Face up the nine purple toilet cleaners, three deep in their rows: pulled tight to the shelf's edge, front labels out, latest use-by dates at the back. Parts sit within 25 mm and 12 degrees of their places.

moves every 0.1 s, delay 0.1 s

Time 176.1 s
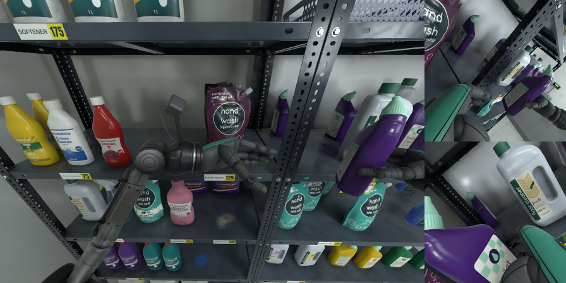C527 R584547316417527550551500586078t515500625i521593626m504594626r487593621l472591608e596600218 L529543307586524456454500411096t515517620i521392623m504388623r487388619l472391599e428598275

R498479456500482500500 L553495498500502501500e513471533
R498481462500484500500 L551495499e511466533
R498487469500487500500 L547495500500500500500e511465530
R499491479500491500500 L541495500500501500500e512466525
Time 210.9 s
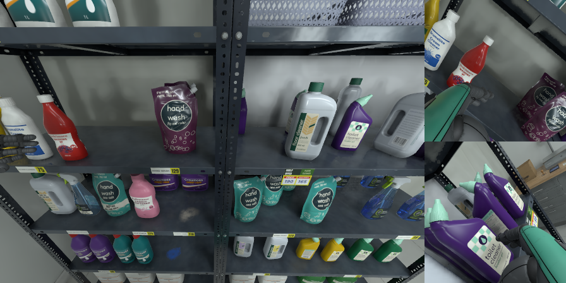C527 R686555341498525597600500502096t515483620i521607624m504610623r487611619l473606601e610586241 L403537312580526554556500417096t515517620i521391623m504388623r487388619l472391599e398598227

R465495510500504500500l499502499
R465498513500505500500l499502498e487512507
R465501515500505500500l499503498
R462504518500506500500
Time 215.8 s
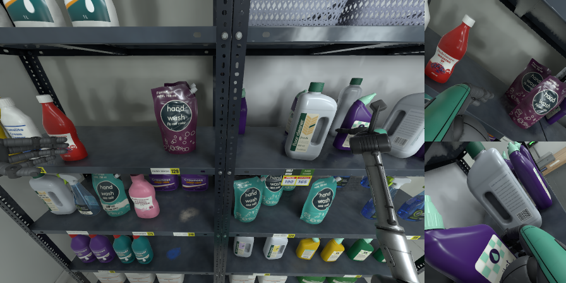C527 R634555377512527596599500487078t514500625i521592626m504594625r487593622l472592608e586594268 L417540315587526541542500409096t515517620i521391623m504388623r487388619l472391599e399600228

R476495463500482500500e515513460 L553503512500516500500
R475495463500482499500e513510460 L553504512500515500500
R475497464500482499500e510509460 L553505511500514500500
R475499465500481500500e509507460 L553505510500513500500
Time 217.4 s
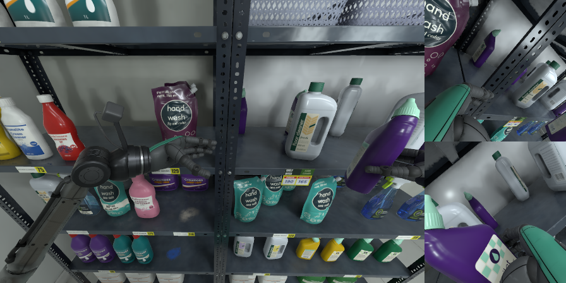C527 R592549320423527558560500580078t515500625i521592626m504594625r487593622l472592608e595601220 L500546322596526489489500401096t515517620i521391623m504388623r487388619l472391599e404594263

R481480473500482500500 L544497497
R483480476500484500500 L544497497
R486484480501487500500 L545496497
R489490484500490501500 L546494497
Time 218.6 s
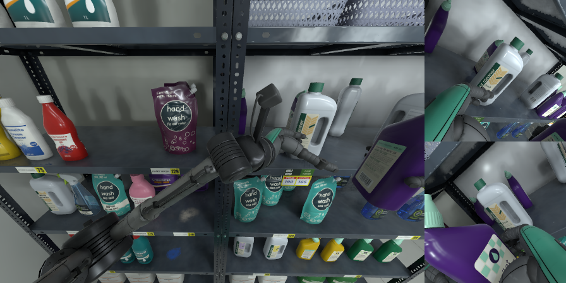C527 R580539303408526528529500596078t516499625i521592626m504594625r488593622l472592608e599598223 L557540319596526490489500401096t515517620i521391623m504388623r487388619l472391599e441581293

L499499500
hold
hold
hold
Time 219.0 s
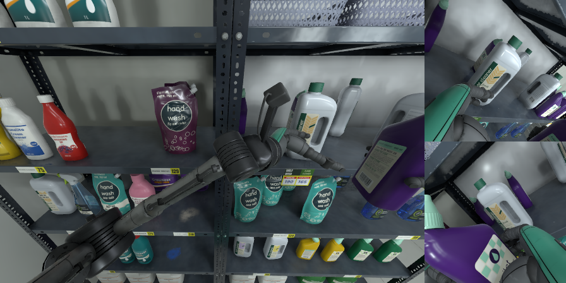C527 R580539303408526528529500596078t515499625i521592626m504594625r488593622l472592608e599598223 L558540319596526490490500401096t515517620i521391623m504388623r487388619l472391599e441580294

R500499499
R499499498 L500499500
hold
L499499500
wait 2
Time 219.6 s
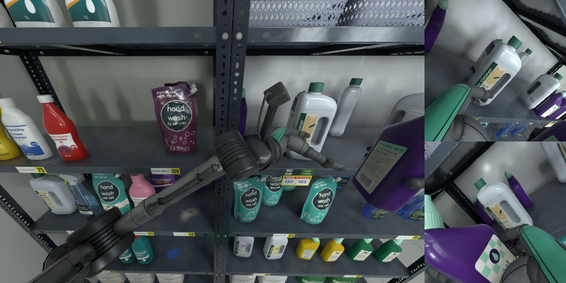C527 R580539303408526528529500596078t515499625i521592626m504594625r488593622l472592608e599599223 L558539319596526490490500401096t515517620i521391623m504388623r487388619l472391599e441580294

R508505505500504500500 L488496500e486495503
R517512510500508500500 L476491499500501499500e475493502
R525519516500513500500t503526501r500494500 L465483499500502498500e469493500
R530523521500517500500 L459476499500503497500e467493498
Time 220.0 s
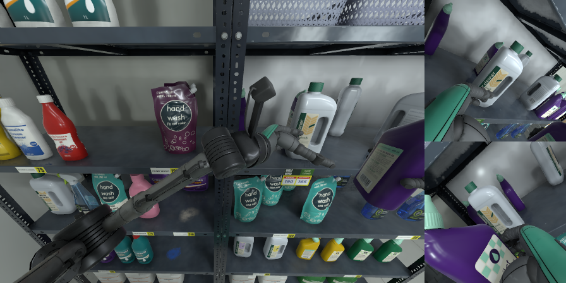C527 R585543306410526535536500593078t515499625i521592626m504594625r488593622l472592608e597600222 L552537319596525489489500401096t515517620i521391623m504388623r487388619l472391599e436578295

R534523523500519500500 L454475499500504497500e463493495
R536519523500519500500 L452477499500504498500e460493492
R536513524500520500500 L451481499500503498500e459493488
R536507524500520500500 L451486499499503499500
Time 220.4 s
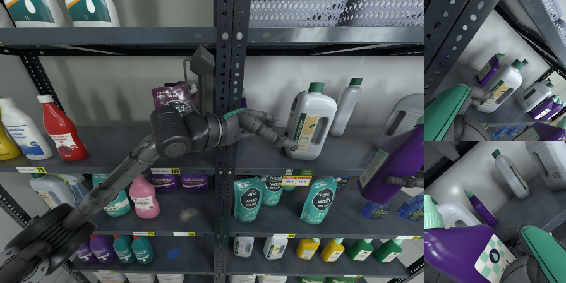C527 R600552317423526558560500580078t515499625i521592626m504593625r487593621l472592608e592603220 L532527318596522485484500401096t515517620i521391623m504388623r487388619l472391599e421575293

R535502524500520499500 L450489500499503499500
R535499525500520499500 L450492501500503500500
R535497525500520500500 L450498501501503500500
R536496525500520500500 L450502502501502501500
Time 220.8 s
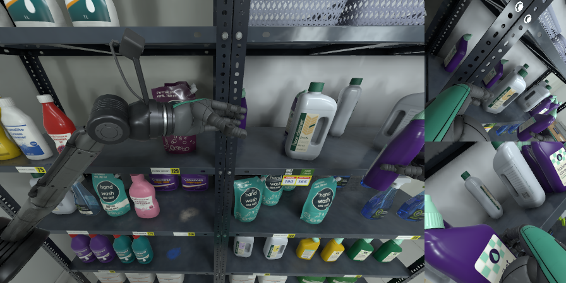C527 R616554329442526577580500560078t515499625i521592626m504593625r487593621l472592608e594602222 L511523318596521481481500402096t515517620i521391623m504388623r487388619l472391599e403573285

R536497525500521500500 L449506502500501502500
R535497525500520500500 L450508502500500502500
R532497523501519500500 L450511501500498502500
R528496520501517500500 L450514500501497503500
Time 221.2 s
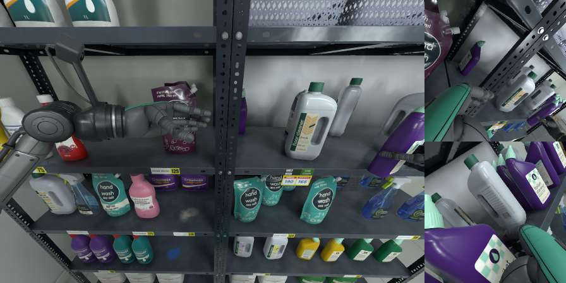C527 R632554340466526590594500535078t515499625i521592626m504593625r487593621l472592608e597600230 L490526319595523481480500402096t515517620i521391623m504388623r487388619l472391599e389573269

R522496516500513500500 L450516499501495503500e484508456
R517496511500510500500 L450518498500493503500e493515458
R509496505 L450519497500492503500
R502496501 L449518496500491503500
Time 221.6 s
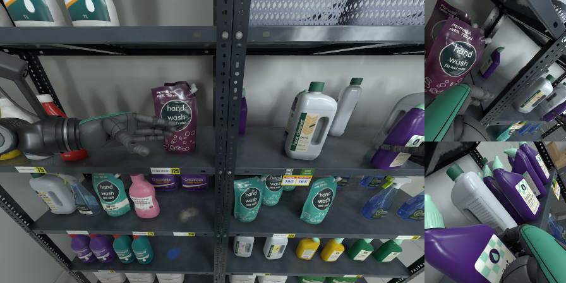C527 R642554346482526595598501518078t515499625i521592626m504593625r487593621l472592608e598599238 L469533319596528490489500401096t515517620i521391623m504388623r487388619l472391599e382576251

R500497499500501499500i500484500 L448517495500489502500
L448516494500488502500
L448514493499487502500
L447511493499485501500
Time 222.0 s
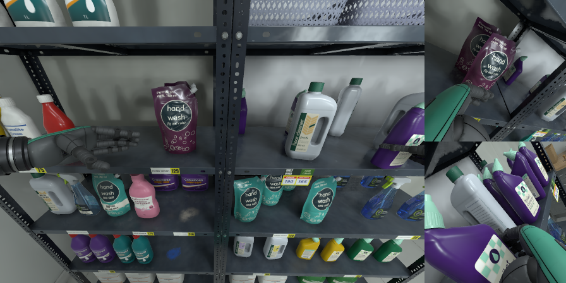C527 R642554347483526595598500517078t515499625i521592626m504593625r487593621l472592608e598599239 L448539318595531506506501400096t515517620i521391623m504388623r487388619l472391599e386587236

L446508492500484500500
L446505490500483499500
L446501490500482498500
L448498490500482498500
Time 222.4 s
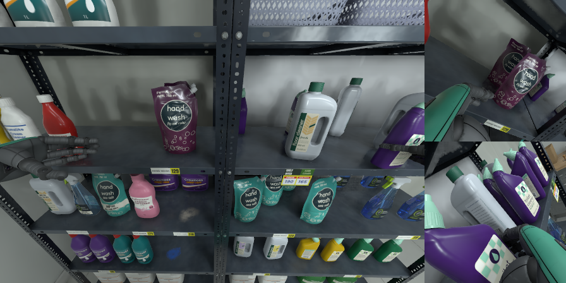C527 R642554347483526595598500517078t515499625i521592625m504593625r487593621l472592608e598599239 L426542315591530528529501404096t515517620i521391623m504388623r487388619l472391599e393594225

L452495492500483498500
L458493493501484497500
L466491494501487498500
L475490495500491498500
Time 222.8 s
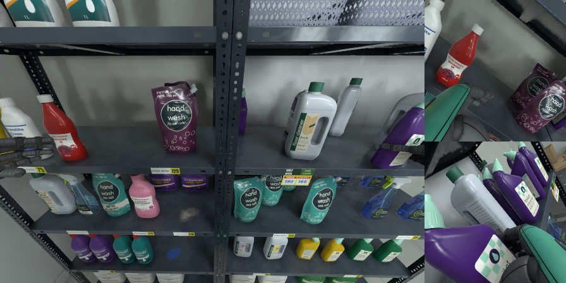C527 R642554347483526595598500517078t515499625i521592625m504593625r487593621l472592608e598599239 L407539313583527550551501414096t515517620i521391623m504388623r487388619l472391599e396596221

L486493497500496499500
L495497499
hold
hold
R507498505500504500500
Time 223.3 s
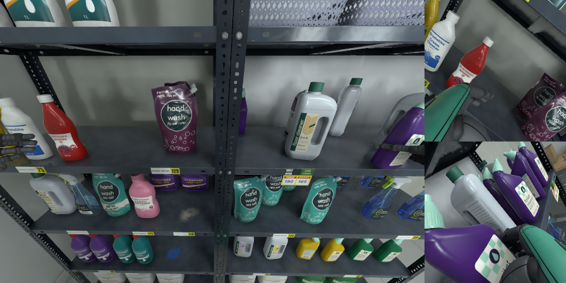C527 R642554347483526595598500517078t515499625i521592625m504593625r487593621l472592608e598599239 L402536312580526554556500417096t515517620i521391623m504388623r487388619l472391599e395595222

R515499511500508501500
R519501514501510501500
R519503514501511500500
R515504512500509500500e498497513
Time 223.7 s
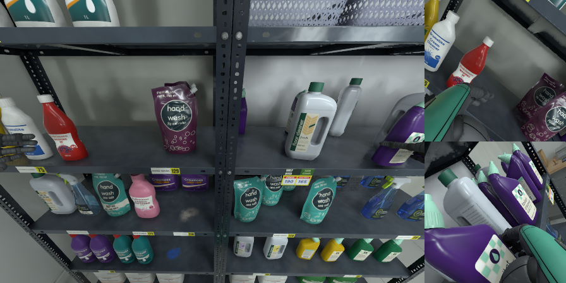C527 R648554351492526596600500508078t515499625i521592626m504593625r487593621l472592608e598598244 L402536312580526554556500417096t515517620i521391623m504388623r487388619l472391599e395596222

R510505508500506500500
R505505503500504500500
R501506499
hold
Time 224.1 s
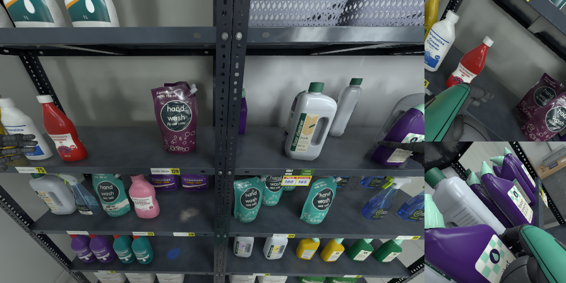C527 R653557355502526597600500498078t515499625i521592625m504593625r487593621l472592608e597597248 L402537312580526554556500417096t515517620i521391623m504388623r487388619l472391599e395596221

R500502499t501525500i499484501r501494500
hold
hold
R501502499t499519501i500488501m500496500r500496500
